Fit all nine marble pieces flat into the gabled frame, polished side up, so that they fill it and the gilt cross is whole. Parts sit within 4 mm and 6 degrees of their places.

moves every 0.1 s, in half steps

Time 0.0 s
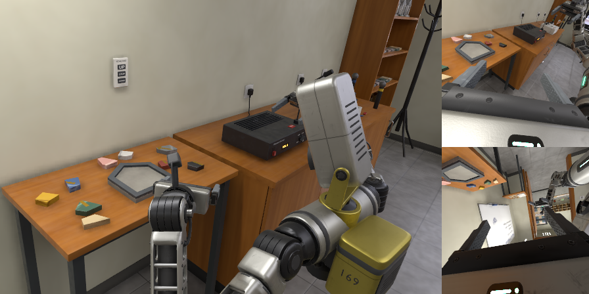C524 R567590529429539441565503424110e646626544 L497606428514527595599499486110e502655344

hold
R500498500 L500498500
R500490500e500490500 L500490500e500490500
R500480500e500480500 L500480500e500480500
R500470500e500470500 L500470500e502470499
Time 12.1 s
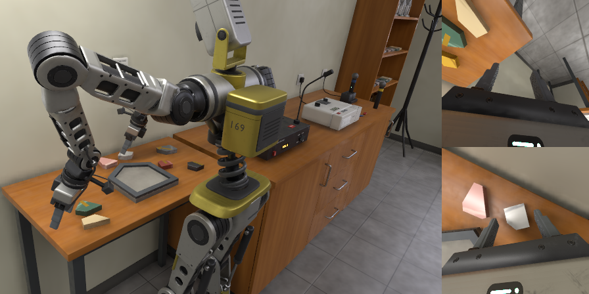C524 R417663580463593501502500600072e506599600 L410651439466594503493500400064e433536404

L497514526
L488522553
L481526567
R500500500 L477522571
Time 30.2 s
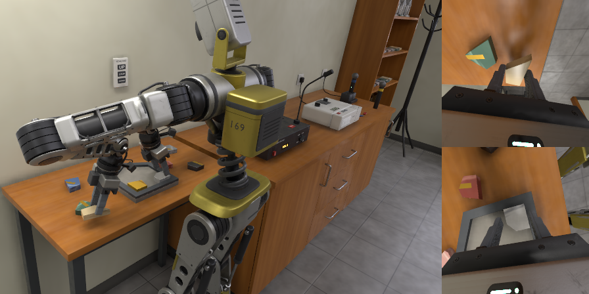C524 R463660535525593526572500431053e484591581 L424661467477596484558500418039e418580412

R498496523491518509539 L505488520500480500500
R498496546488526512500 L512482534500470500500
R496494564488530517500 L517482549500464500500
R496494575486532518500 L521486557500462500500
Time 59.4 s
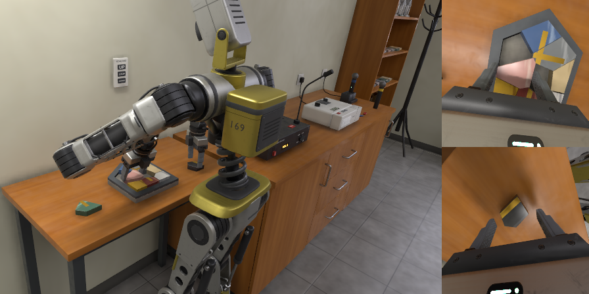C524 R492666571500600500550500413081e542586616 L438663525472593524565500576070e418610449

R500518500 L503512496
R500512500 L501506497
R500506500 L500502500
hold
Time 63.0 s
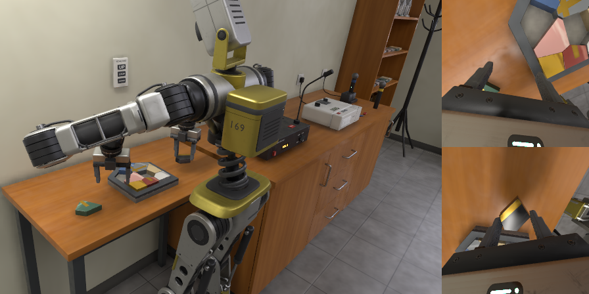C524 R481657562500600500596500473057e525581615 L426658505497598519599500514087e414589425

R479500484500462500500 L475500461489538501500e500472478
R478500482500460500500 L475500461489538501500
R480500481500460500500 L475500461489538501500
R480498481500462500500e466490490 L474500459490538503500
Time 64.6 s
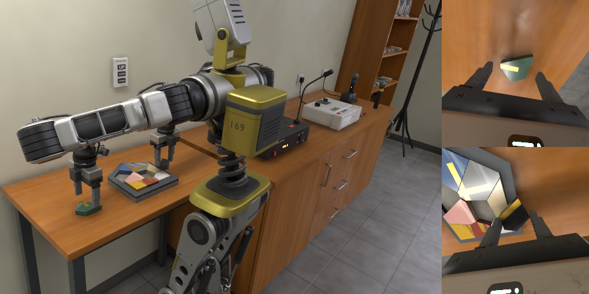C524 R463657546500600500559500581057e500578603 L412664483500600500579500439087e416582416

R478498482500460500500
R479500484500460500500
R481500483500460500500
R480500481500460500500
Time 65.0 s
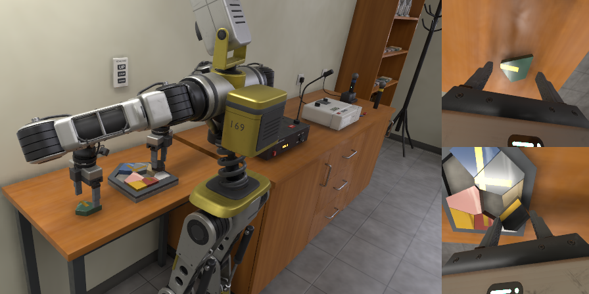C524 R458657542500600501532500595057e495577599 L412664483500600500579500439087e416582417

R478498482500462500500
R479498484500462500500
R481500483498460501500
R478502482498460501500
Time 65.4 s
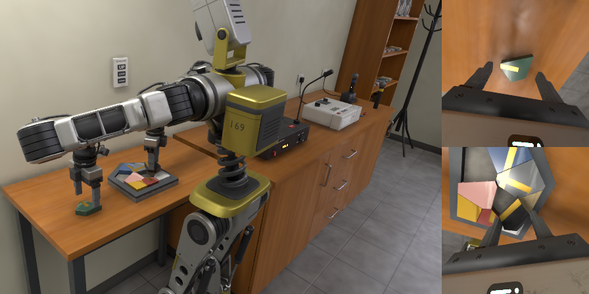C524 R454657539500600500503500600057e490577596 L412664483500600500579500439087e416582417

R481504483500462500500
R481506485500462500500
R486506489500466500500
R492504493500474500500
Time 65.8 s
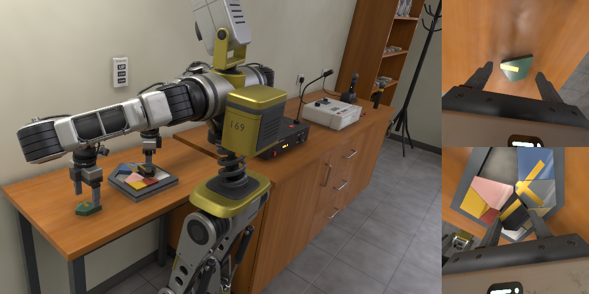C524 R450658535500600500476500597057e487577592 L412664483500600500579500439087e416582417

R496502495500484500500
hold
R500500500500498500500
hold
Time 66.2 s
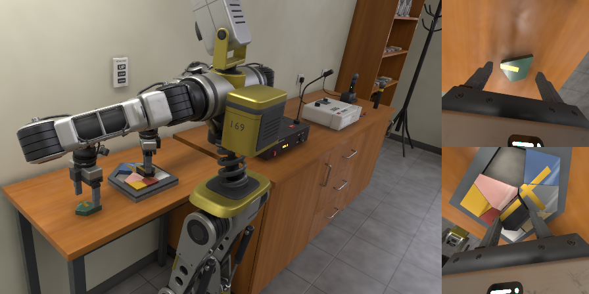C524 R449658535500600500468500595057e486577591 L412664483500600500579500439087e416582417

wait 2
R500500500
R499502503
R499508503 L498502501
R500514500 L499506503500502500500
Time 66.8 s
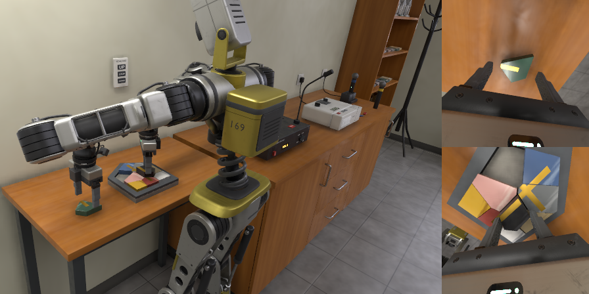C524 R449659535500600500468500595057e486577591 L411664483500600500579500439087e416582417

R499516498 L501514502
R500514500 L500518500
R500512500 L500520500
R500508500 L500518500
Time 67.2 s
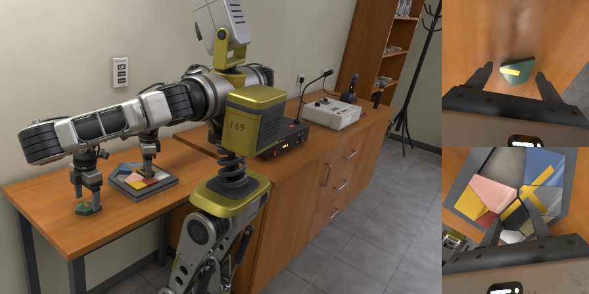C524 R449663535500600500468500595057e486579590 L412668484500600500579500438087e416584418

R500504500 L500512500
R500502500 L500506500
hold
hold
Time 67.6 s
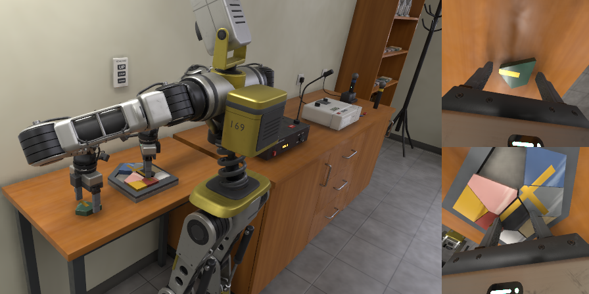C524 R449663535500600500468500595057e486580590 L412669484500600500579500438087e416584418

R500500500500500500510 L500500500500500500460
R500500500500500500507 L500500500500500500460
L500500500500500500460
hold
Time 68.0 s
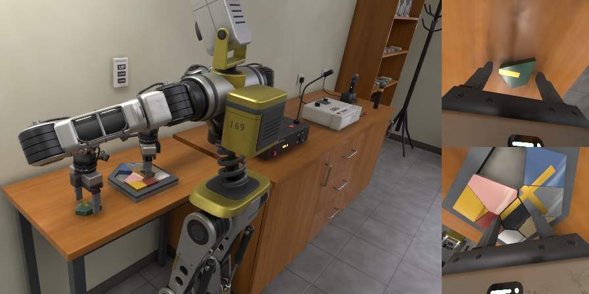C524 R449663535500600500468500595064e486580590 L412669484500600500579500438087e416585418

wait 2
L500500500500500500460
L500500500500500500490
L500498500500500500490
R500498500 L500494500500500500490
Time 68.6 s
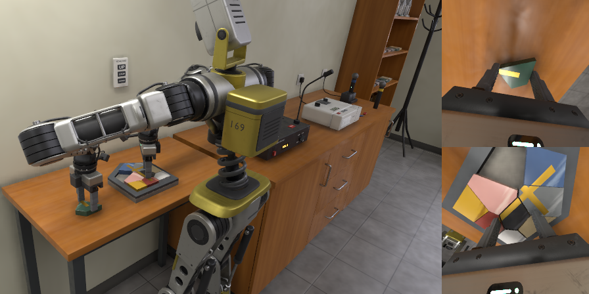C524 R449663535500600500468500595064e486580590 L412669484500600500579500438062e416585418

R500494500 L500486500
R500490500 L500474500
R500486500 L500466500
R500484500 L500466500
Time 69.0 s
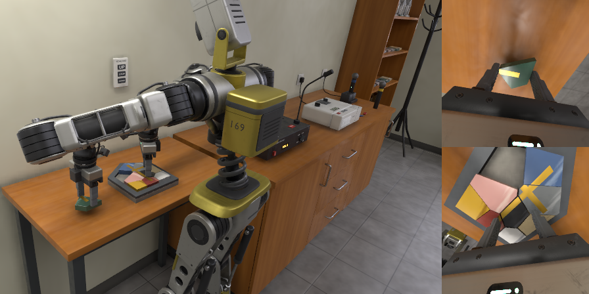C524 R449661535500600500468500595064e486579590 L412664484500600500579500438062e416583417

R500486500 L500472500
R500492500 L500482500
hold
hold
hold
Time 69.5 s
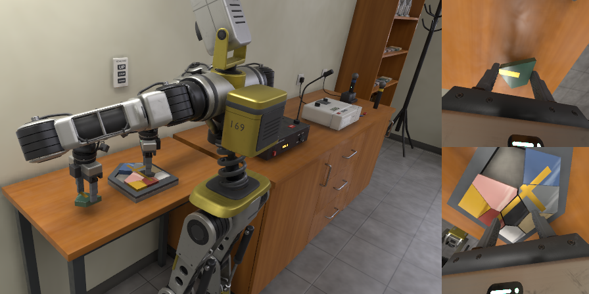C524 R449660535500600500468500595064e486578591 L412661483500600500579500438062e416581416

R503498507502500504500 L502496504500508500500
R510492515503500507540 L504490509500516500500
R521480534504500513540 L508484521500526500500
R533472555506500517529 L512482530500534500500
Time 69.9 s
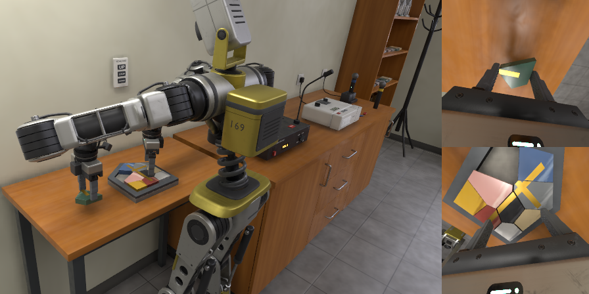C524 R451658537496600502468497595097e489575595 L412659485500600500574500432062e415581417

R545464569506500517500e564458562 L517484539500540500500
R549460574506500517500e575456563 L518488542500540500500
R548458577506500517500e587460560 L518494542500540500500e481502543
R548460577506500517500e599466557 L518498542500538500500
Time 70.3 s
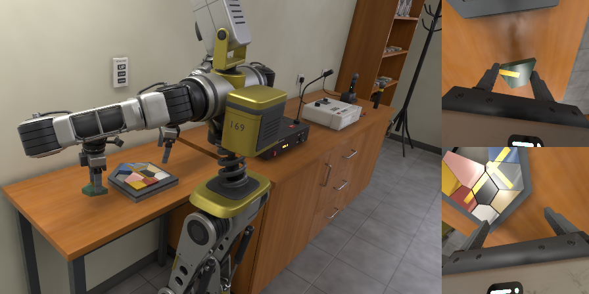C524 R461649554481598506469488594110e505567608 L416657494500600500548500412062e412582425

R547462573506500517500e600468545 L517498545500538500500
R541468562506500517500e597480535 L519500544500540500500
R527476542504500513500 L518498542500540500500
R513486523504500509500 L518498542500538500500
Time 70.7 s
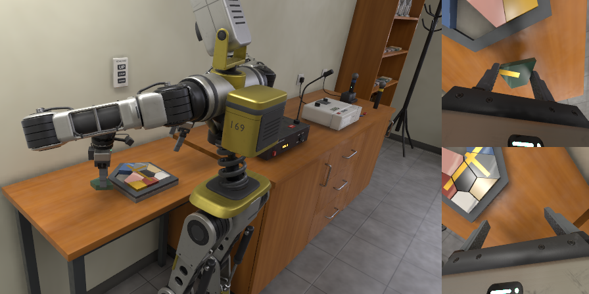C524 R469642567469595509471481594110e525562616 L420657503500600500520500402062e409584435

R504496509 L518500542500538500500
L517500543500540500500
L517500543500540500500
L518498542500538500500
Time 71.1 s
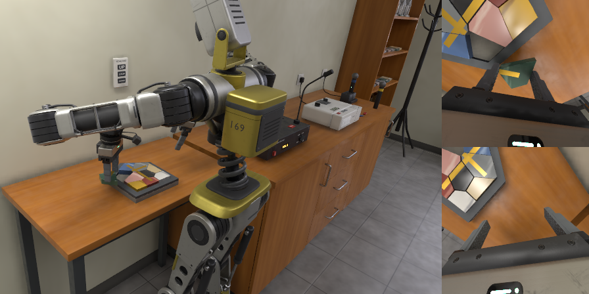C524 R470642569467594511472479594110e527562617 L424657513500600500491500400062e407585445

L518498542500538500500
L518500542500540500500
L518502542500540500500
L518502542500538500500
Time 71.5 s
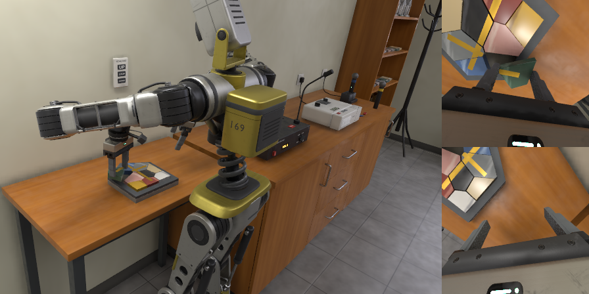C524 R470642569468594511472479594110e527562617 L427657522500600500462500407062e407586455

L517504540500538500500
L515506535500538500500
L510506524500530500500
L504504513500520500500
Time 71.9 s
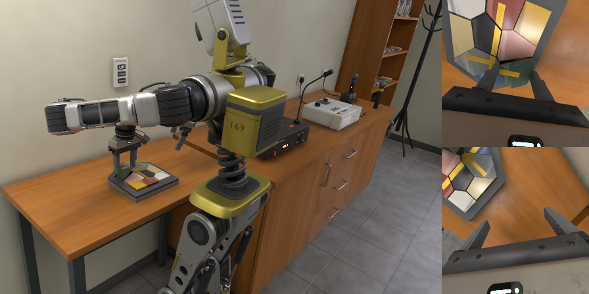C524 R470642569468594511472479594110e527562617 L430658529500600499441499419062e407587463

L502500504500510500500
hold
L500500500
hold
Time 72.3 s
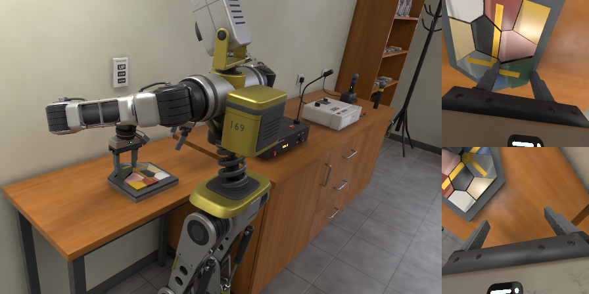C524 R470642568468594511472479594110e527562617 L431658530500600499436499423062e407587464

hold
L500500500500502500500
L501502502
L501508502
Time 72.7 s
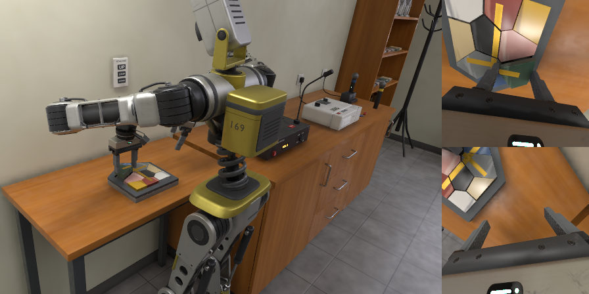C524 R470642568468594511472479594110e527562617 L431659530500600499435499424062e408587464

L500512500
L500516500
L502516499
L502512499
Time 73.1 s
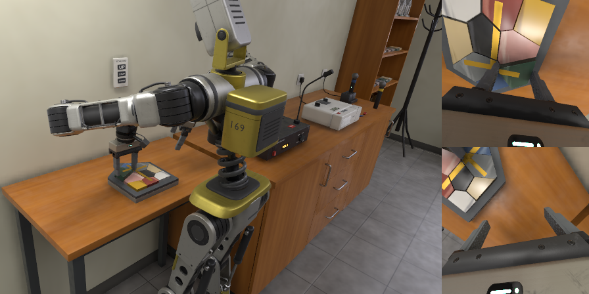C524 R470642568468594511472479594110e527562617 L431662530500600499435499424062e408588464

L500508500
L498504501
L500502500500500500510
L500500500500500500506
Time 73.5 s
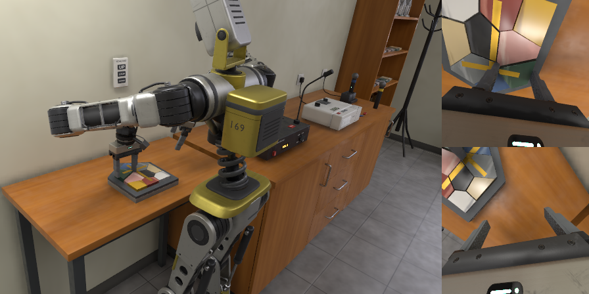C524 R470642569468594511472479594110e527562617 L431663530500600499435499424062e408589465

L500500500
hold
hold
L500498500
L500496500
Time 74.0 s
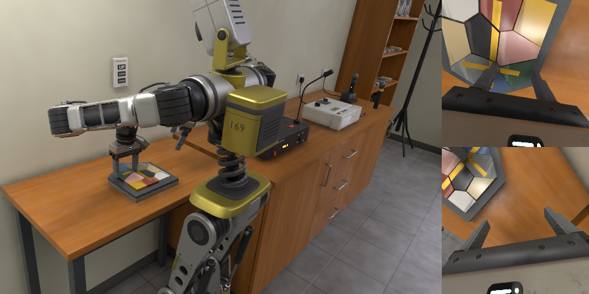C524 R470642568468594511472479594110e527562617 L431663530500600499435499424068e408589465

L500490500
L500486500
L500484500
L500486500
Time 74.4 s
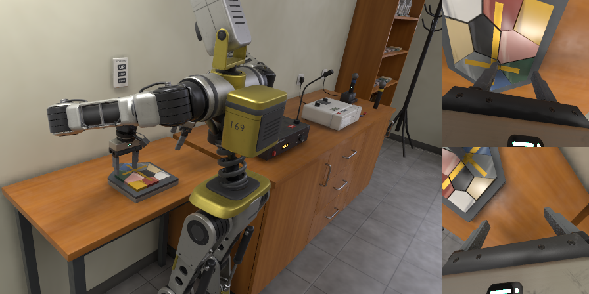C524 R470642568468594511472479594110e527562617 L431661530500600499435499424068e408588464

hold
hold
hold
L496496495504500503500
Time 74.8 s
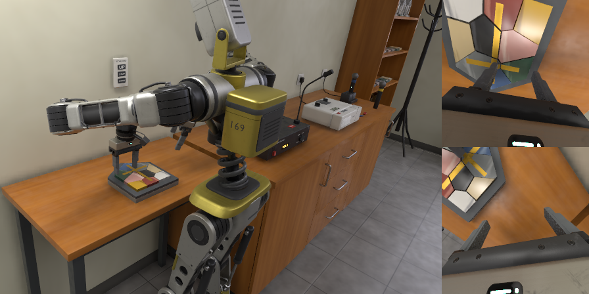C524 R470642569468594511472479594110e527562617 L431660530500600500435499424068e408587464

L489490487505500506540
L475480472508500512540
L463470456510500515524
L453460445511500514500
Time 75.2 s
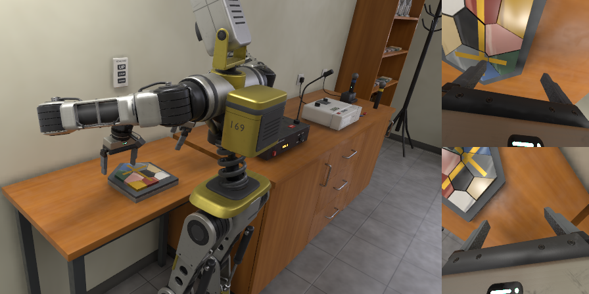C524 R470642569468594511472480594110e527562617 L426656524492600505435499424110e406584456

L451456440511500514500
L448454439511500514500
L450456438510500515500
L452458443510500515500
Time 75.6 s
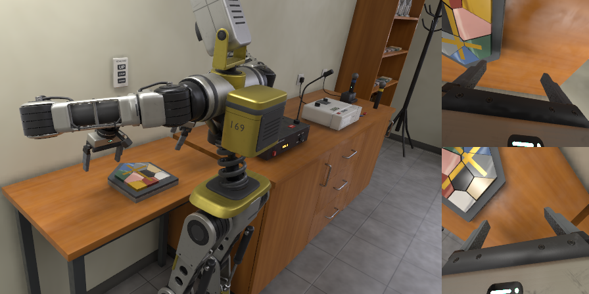C524 R470642568468594511472480594110e527562617 L414645509480597514435498424110e407577436

L458462449510500515500
L470474466508500512500
L484486481506500508500
hold
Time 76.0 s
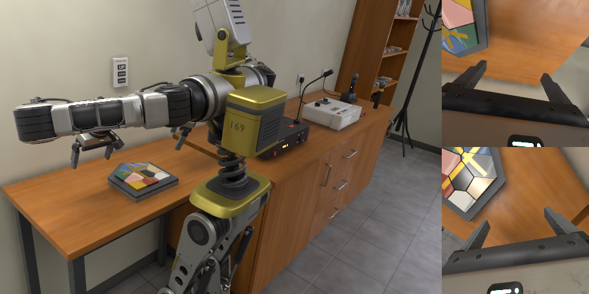C524 R470642568468594511472480594110e527562617 L408640503472594520436497424110e411574423

hold
hold
hold
hold
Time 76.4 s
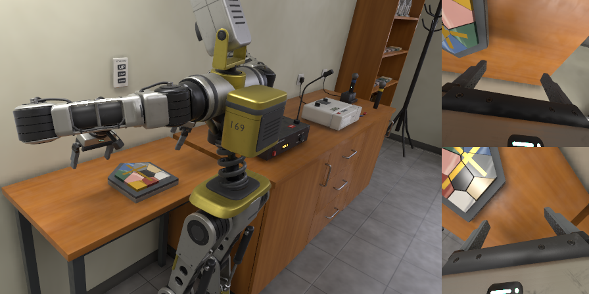C524 R470642569468594511472479594110e527562617 L409640503472594520436497424110e411574423

hold
hold
hold
hold
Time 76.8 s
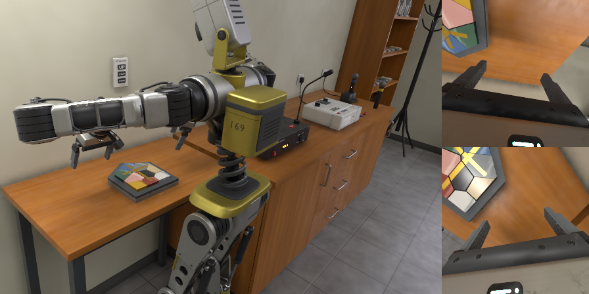C524 R470642568468594511472479594110e527562617 L409640503472594520436497424110e411574423

done
